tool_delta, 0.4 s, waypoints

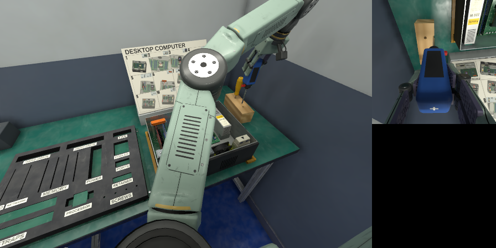R 278 259 601, -11 92 37, -97 -1 -25, 41. Base. Camera 512, 0 69 72, 100 0 0

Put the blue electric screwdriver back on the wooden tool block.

R493468531500498499483 B500500500
